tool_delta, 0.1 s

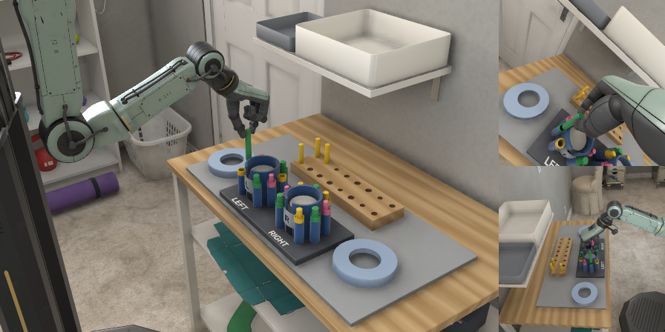R -28 651 1298, 2 100 1, 77 -2 64, 1, tips 20 43 148, 21 72 150, 8 54 76, -14 51 68. Base. Camera 857, -2 51 86, 100 4 0

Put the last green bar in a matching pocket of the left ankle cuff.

R500498515499499500499t501512496i502488496m500499501r500500500
